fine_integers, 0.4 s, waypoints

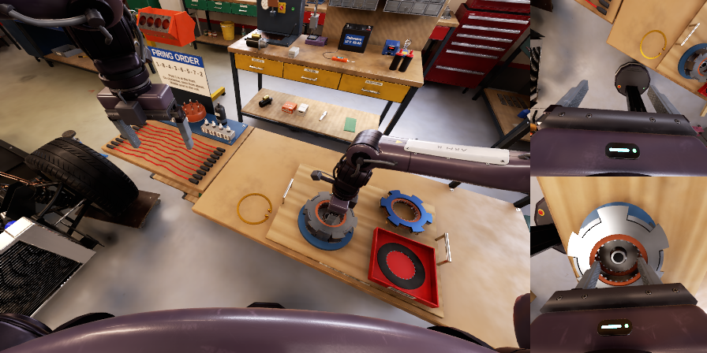R 451 -212 107, -1 0 -100, 92 -39 -1, 68. L 451 240 405, 0 0 -100, 0 -100 0, 110. Base. Camera 132 2 694, 62 2 -78, 3 -100 0
45112,-21208,10668,-26148,-17335,67,6782,45074,24048,40465,31414,-2,-38,11000,0,0,0

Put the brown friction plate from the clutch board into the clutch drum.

45097,-21108,9904,-26243,-17243,-24,7149,45025,23976,40493,31412,-1,-22,11000,3,3,5
